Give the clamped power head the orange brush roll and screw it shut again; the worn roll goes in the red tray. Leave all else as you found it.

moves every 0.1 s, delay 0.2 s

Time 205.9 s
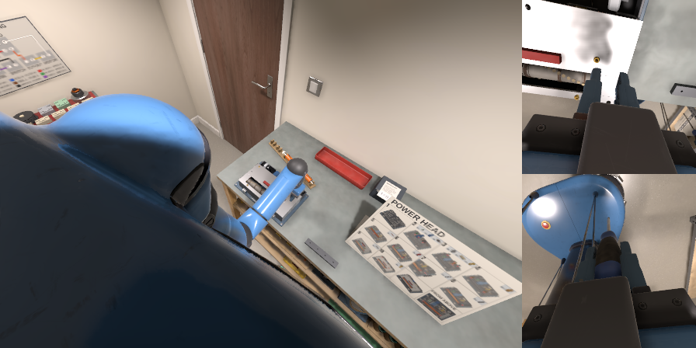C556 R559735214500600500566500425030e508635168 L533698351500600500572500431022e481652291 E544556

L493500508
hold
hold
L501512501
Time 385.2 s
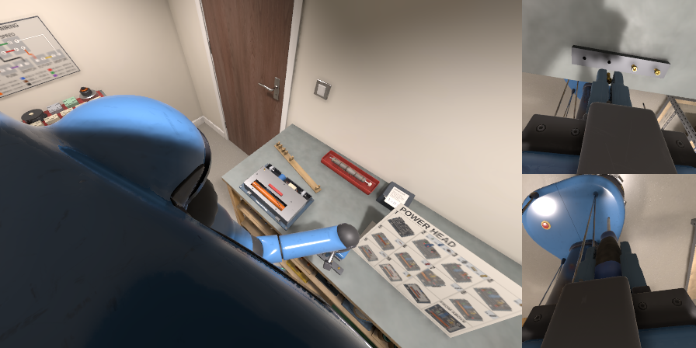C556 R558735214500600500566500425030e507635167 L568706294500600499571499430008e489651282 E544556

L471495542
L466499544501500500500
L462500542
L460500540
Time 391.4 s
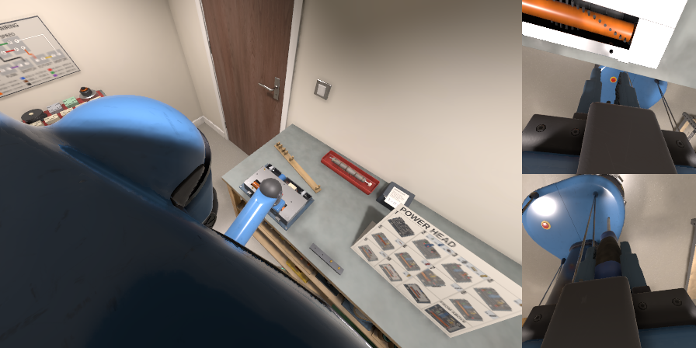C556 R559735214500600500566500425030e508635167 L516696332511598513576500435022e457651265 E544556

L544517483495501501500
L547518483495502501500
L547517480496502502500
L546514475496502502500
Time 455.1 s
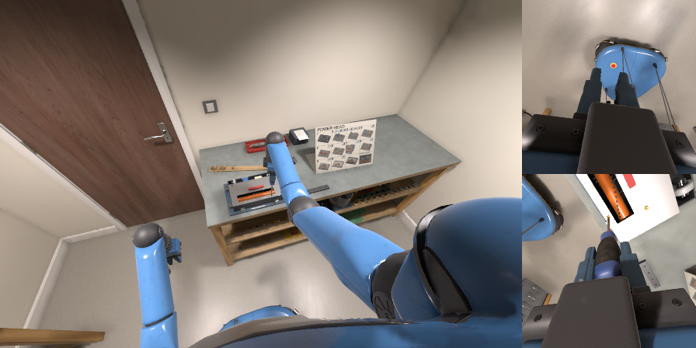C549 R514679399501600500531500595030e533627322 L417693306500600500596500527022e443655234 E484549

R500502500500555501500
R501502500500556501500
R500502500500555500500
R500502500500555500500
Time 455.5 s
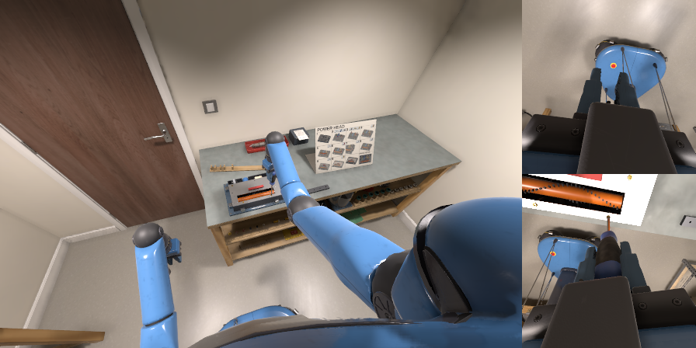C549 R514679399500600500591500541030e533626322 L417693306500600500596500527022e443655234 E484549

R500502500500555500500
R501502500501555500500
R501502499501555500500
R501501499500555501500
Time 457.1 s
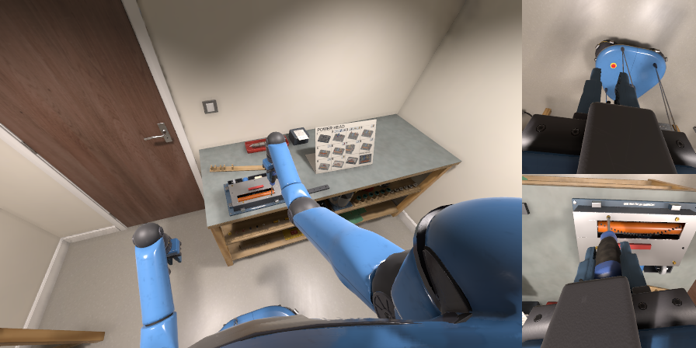C549 R515680399500600500410500455030e533627321 L417693306500600500596500528022e443655233 E484549

R500497500500497500500
R500494500500490500500
R500494500500471500500
R500497500500453500500
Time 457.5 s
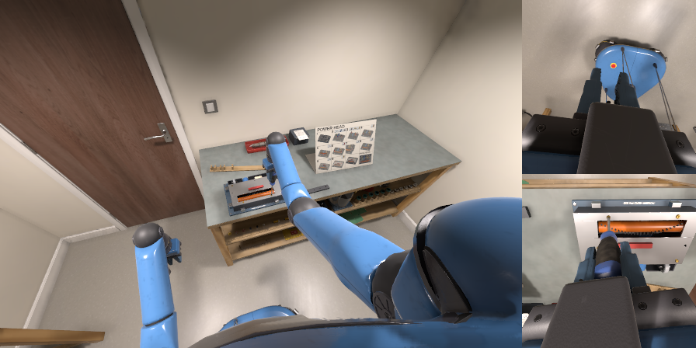C549 R515679399500600500412500453030e533627321 L417693306500600500596500527022e443655233 E484549

R500499500500446500500
R500499500500444500500
R500499500500444500500
R500499500500444500500
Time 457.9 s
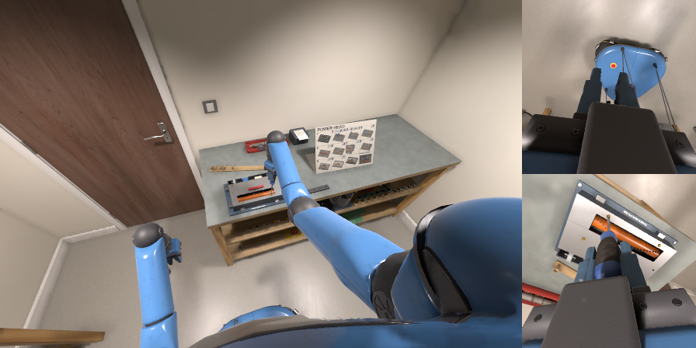C549 R515678399500600500463500407030e533627321 L417693306500600500596500528022e443655233 E484549

R500499500500444500500
R500499500500444499500
R500500500500444499500
R500500500500444500500
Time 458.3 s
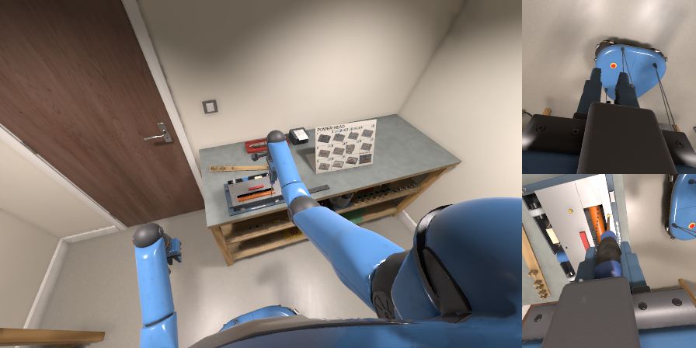C549 R515678399500600500546500411030e533627322 L417693306500600500596500528022e443655233 E484549

R500499500500443500500
R500499500500443500500
R500500499500444500500
R500500499500444499500
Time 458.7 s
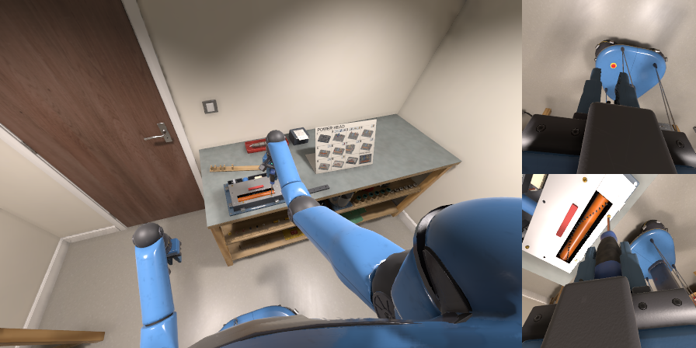C549 R515678399500600500597500477030e533626322 L417693306500600500596500527022e443655233 E484549

R499500499500444499500
R499499500500444500500
R500499500500444500500
R500499500500444499500
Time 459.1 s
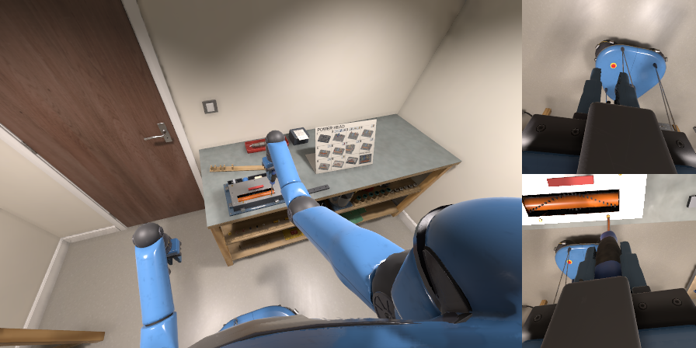C549 R514678399501600500581500559030e533627322 L417693306500600500596500527022e443655233 E484549

R500499499500443499500
R500499499500444500500
R500500499500444500500
R500500499500448500500
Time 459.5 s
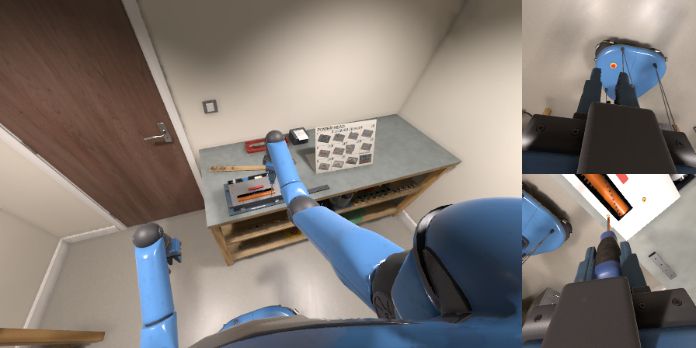C549 R514678399501600500508500600030e533627321 L417693306500600500596500527022e443655233 E484549

R500503499500467500500
R500507500500492500500
R500505500500523500500
R500502500500546500500
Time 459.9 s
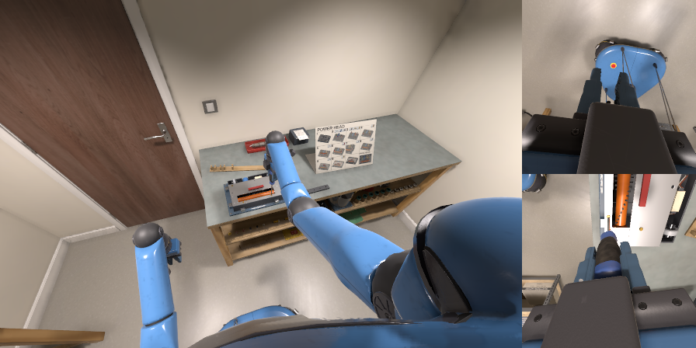C549 R514679399500600500450500587030e533627321 L417693306500600500596500528022e443655233 E484549

R500502500500555500500
R500502500500557500500
R500502501500558500500
R500502501500558500500
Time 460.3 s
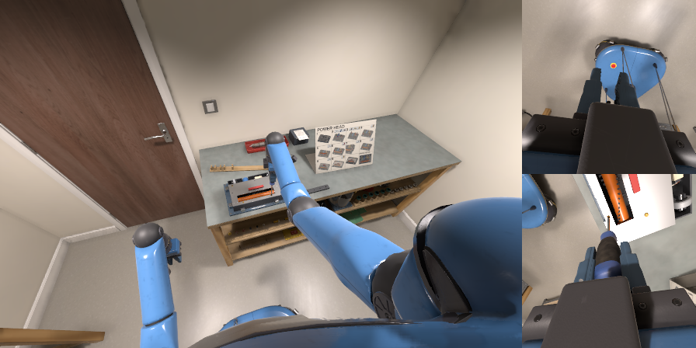C549 R514680399501600500515500599030e533627322 L417693306500600500596500527022e443655234 E484549

R501502500500557500500
R501502500501557501500
R501502500501558501500
R501502500500558500500
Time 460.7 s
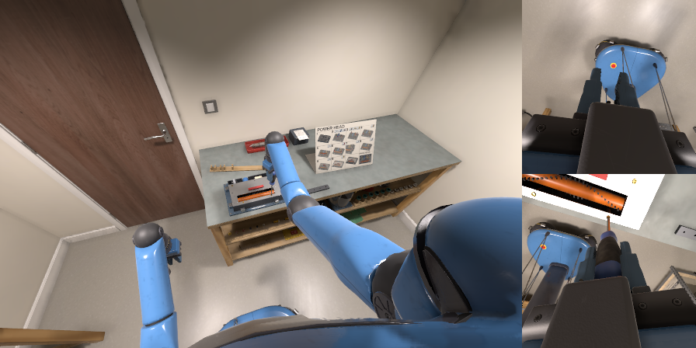C549 R514680399501600500585500553030e533626322 L417693306500600500596500528022e443655233 E484549

R500502500500557500500
R500502500500558500500
R501502499500558501500
R501502499501557501500
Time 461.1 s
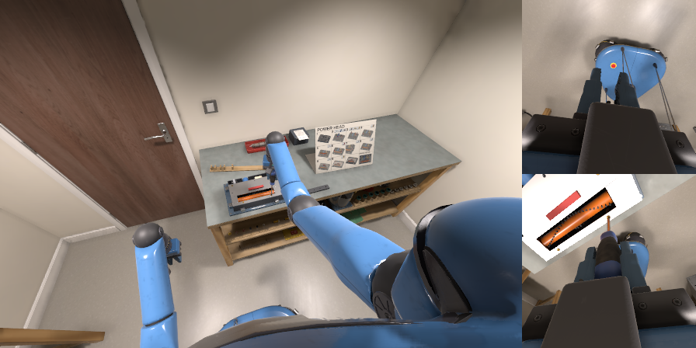C549 R514680400501600499595499469030e533626322 L417693306500600500596500528022e443655234 E484549

R500502499500558500500
R500502500500558500500
R500502499500558501500
R500501499500557501500
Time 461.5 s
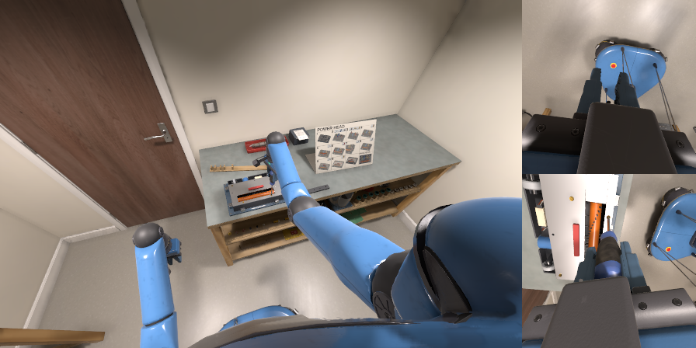C549 R515680399500600500537500407030e533626322 L417693306500600500596500527022e443655234 E484549

R500501499500557500500
R500501499500558500500
R500501499500558500500
R500501500500553500500
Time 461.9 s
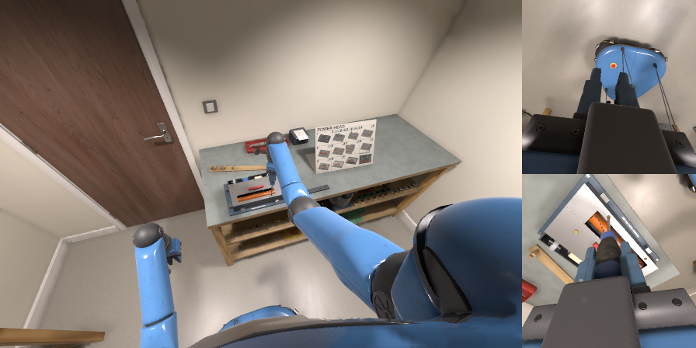C549 R515680399500600500453500412030e533627321 L417693306500600500596500527022e443655233 E484549

R500501500500533500500
hold
hold
R500501500500500500500
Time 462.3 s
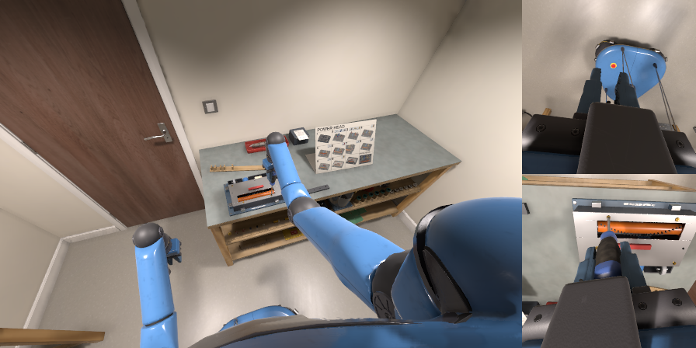C549 R515680399500600500410500456030e533627321 L417693306500600500596500527022e443655234 E484549

hold
hold
R500497500500497500500
R500494500500490500500
R500494500500471500500
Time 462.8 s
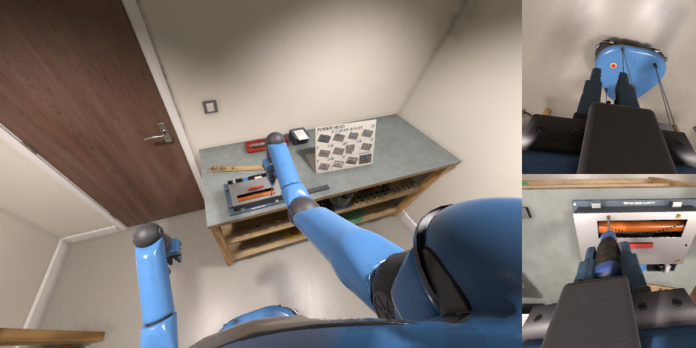C549 R515679399500600500411500455030e533627321 L417693306500600500596500527022e443655233 E484549

R501497500500453500500
R501499500500446500500
R500499500500444500500
R500499500500443500500
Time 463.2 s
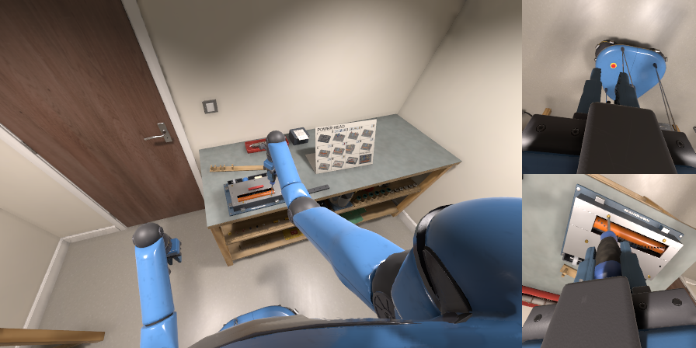C549 R515678399500600500453500412030e533627321 L417693306500600500596500528022e443655233 E484549

R500499500500444500500
R500499500500444500500
R500499500500444500500
R500500500500444500500
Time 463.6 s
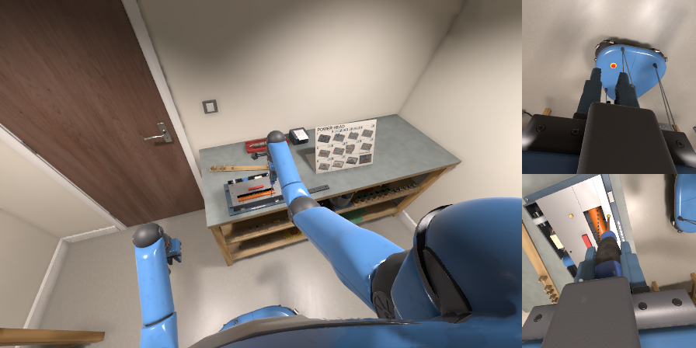C549 R515678399500600500536500407030e533627321 L417693306500600500596500528022e443655233 E484549

R500500500500444499500
R500499500500444499500
R499499500500444499500
R499500500499443500500
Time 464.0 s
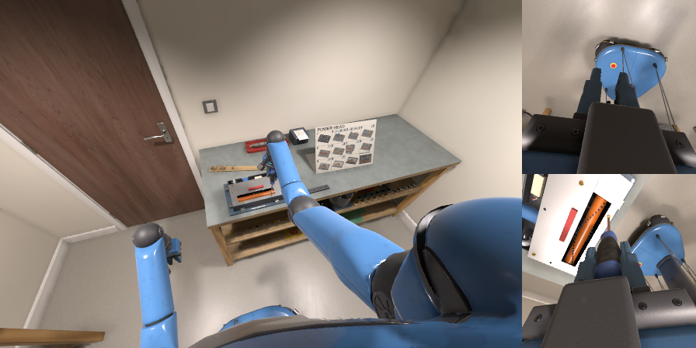C549 R515678399500600500594500466030e533626322 L417693306500600500596500527022e443655233 E484549

R500500499499443500500
R500499499500444500500
R500499499501444500500
R500500499500444500500
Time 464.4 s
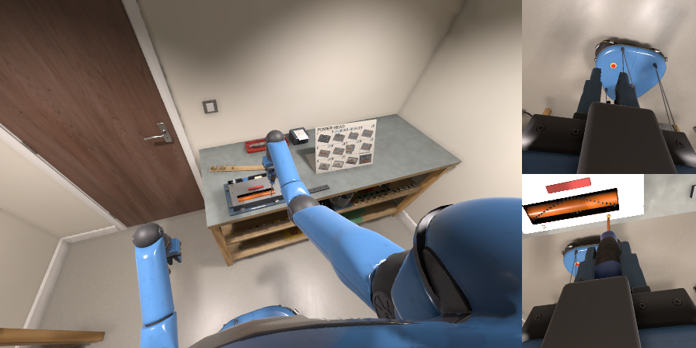C549 R514678399500600500587500550030e533626322 L417693306500600500596500527022e443655233 E484549

R500500500500444499500
R500499500500444499500
R500499499500444500500
R500499499500444500500
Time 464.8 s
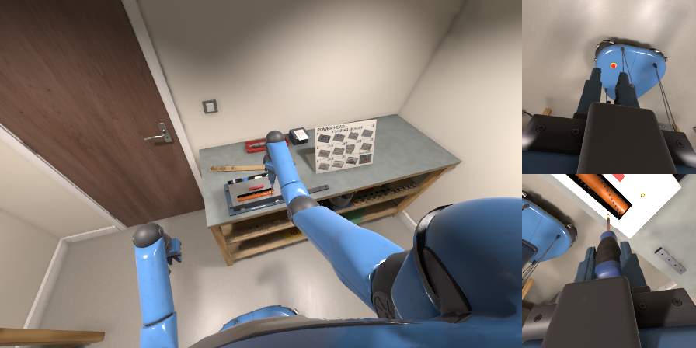C549 R514678399501600500519500598030e533627322 L417693306500600500596500527022e443655233 E484549

R500500499500448500500
R500504500500467500500
R500507500500492500500
R500504500500523500500
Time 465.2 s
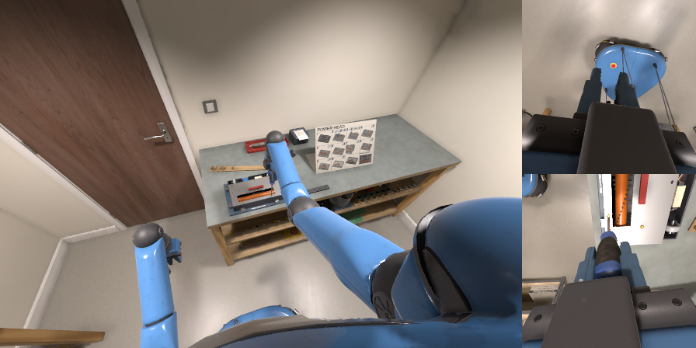C549 R514679399500600500451500587030e533627321 L417693306500600500596500527022e443655233 E484549

R500502500500546500500
R500502500500555500500
R500502500500557500500
R500502500500558500500
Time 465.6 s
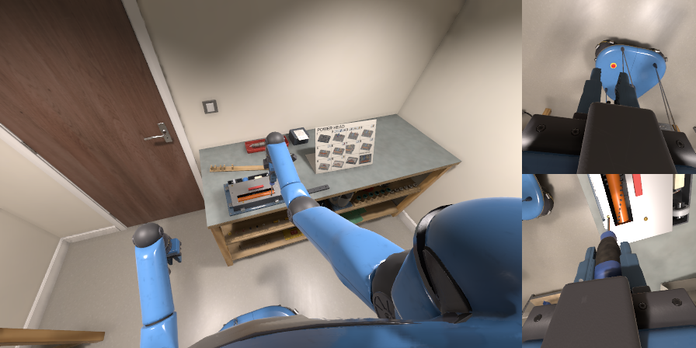C549 R514680399501600500504500600030e533627322 L417693306500600500596500527022e443655234 E484549

R500502500500558500500
R500502500500558500500
R501502500500558500500
R501502500500557501500
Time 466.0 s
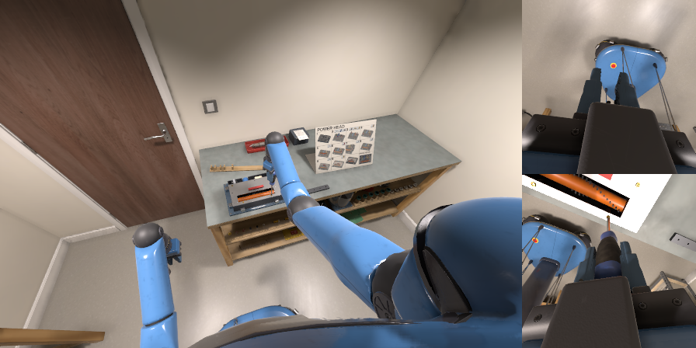C549 R514680399501600500579499561030e533626322 L417693306500600500596500528022e443655233 E484549

R501502500501558501500
R500502499501558500500
R500502500500557500500
R501502500500558501500
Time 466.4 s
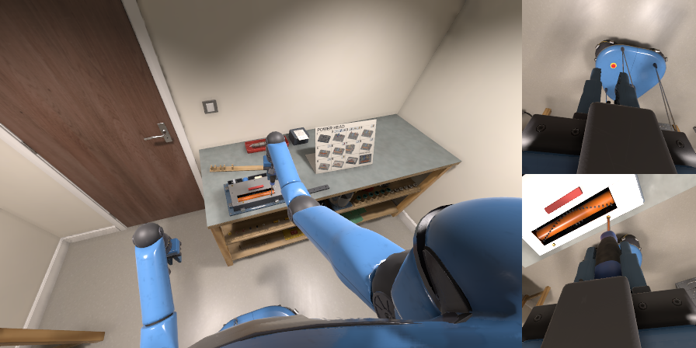C549 R514680399500600500598499479030e533626322 L417693306500600500596500527022e443655234 E484549

R501502499500558501500
R500502499500557500500
R500502499500558500500
R500502499500558500500
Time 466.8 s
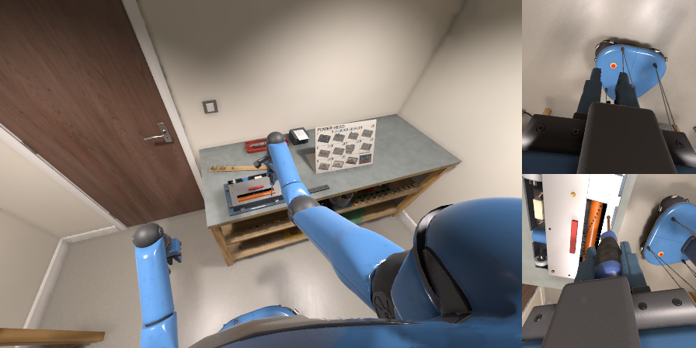C549 R515680399500600500547500412030e533627322 L417693306500600500596500527022e443655233 E484549

R500501499500557501500
R500501499500557501500
R500501500500558500500
R500501500500558500500
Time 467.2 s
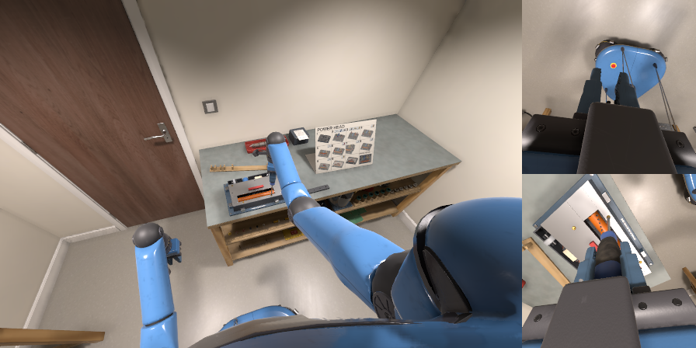C549 R515680399500600500463500407030e533627321 L417693306500600500596500527022e443655233 E484549

R500501499500553500500
R500501499500533500500
R500501500500512500500
hold
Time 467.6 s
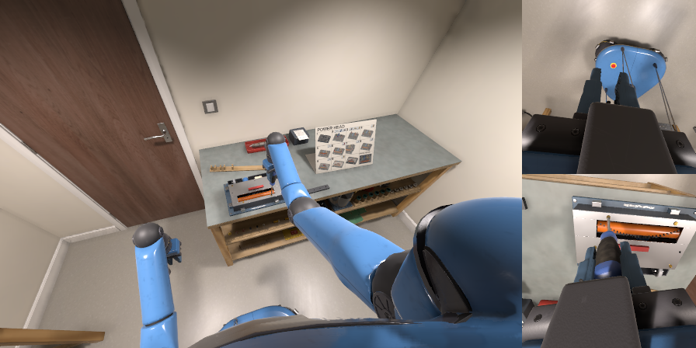C549 R515680399500600500411500454030e533627321 L417693306500600500596500527022e443655233 E484549

hold
R500497500500496500500
R500494500500490500500
R500494500500472500500
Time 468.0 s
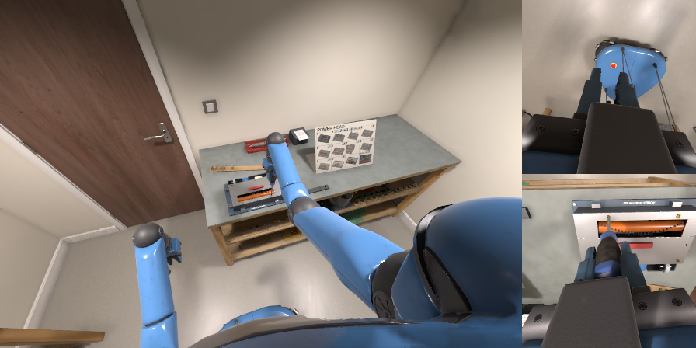C549 R515680399500600500411500454030e533627321 L417693306500600500596500528022e443655233 E484549

R500497500500453500500
R500499500500445500500
R501499500500444500500
R501499500500444500500
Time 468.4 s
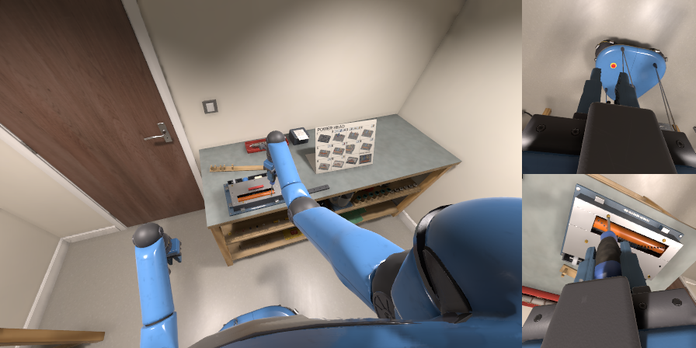C549 R515678399500600500453500412030e533627321 L417693306500600500596500528022e443655233 E484549

R500499500500444500500
R500499500500444500500
R500499500500444500500
R500500500500444500500
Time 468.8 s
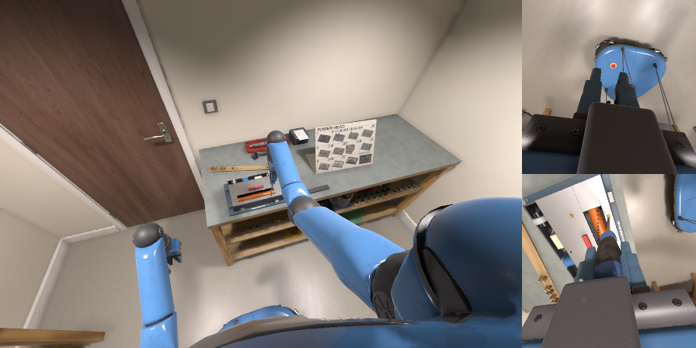C549 R515678399500600500536500407030e533627322 L417693306500600500596500527022e443655233 E484549

R500500500500444499500
R500499500500443499500
R499499500500443500500
R499500500500444500500
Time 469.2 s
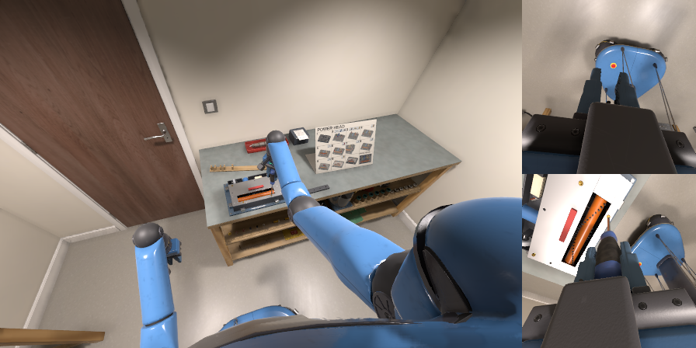C549 R515678399500600500594500467030e533626322 L417693306500600500596500527022e443655233 E484549

R500500499500444500500
R500499499500444499500
R500499499500444499500
R499499499500443499500
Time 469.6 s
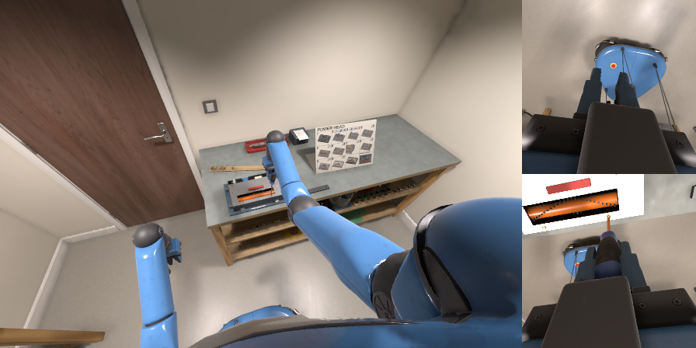C549 R514678399501600500587500549030e533627322 L417693306500600500596500527022e443655233 E484549

R499500500500443500500
R500500500499444500500
R501499499500444500500
R500499499500444500500
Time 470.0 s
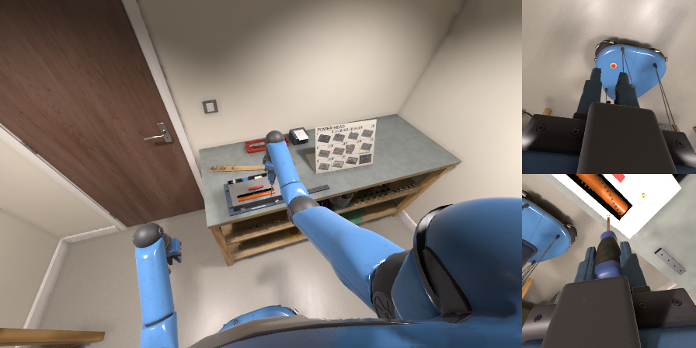C549 R514678399501600500519500598030e533626322 L417693306500600500596500527022e443655233 E484549

R500500499500448500500
R500503500500467500500
R500507500501493500500
R500505500501523500500
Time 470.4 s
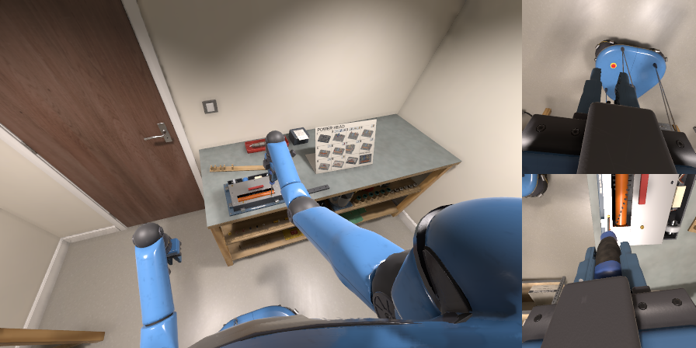C549 R514679399500600500451500587030e533627321 L417693306500600500596500527022e443655233 E484549

R500502500500545500500
R500502500500555500500
R500502500500558500500
R500502500500558501500
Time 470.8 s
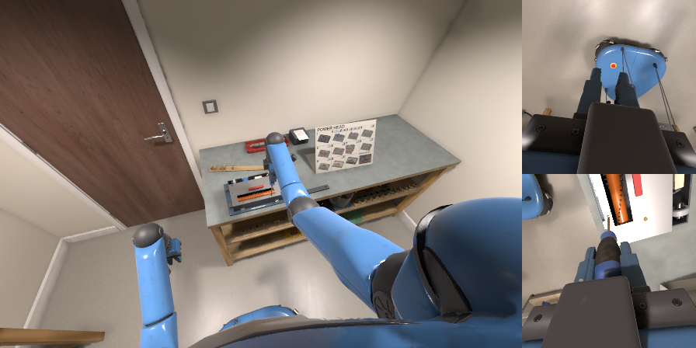C549 R514680399501600501504499600030e533627322 L417693306500600500596500527022e443655234 E484549

R500502500500557501500
R500502500500557501500
R500502500500558501500
R500502500500558501500
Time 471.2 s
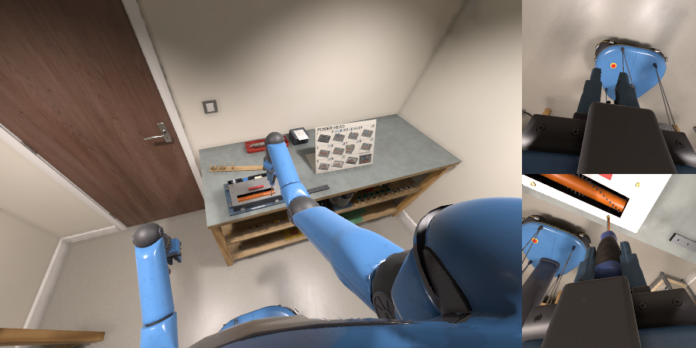C549 R514680399501600500579499562030e533627322 L417693306500600500596500528022e443655234 E484549

R500502500500558500500
R500502500500558501500
R501502500500558501500
R501502500500558501500
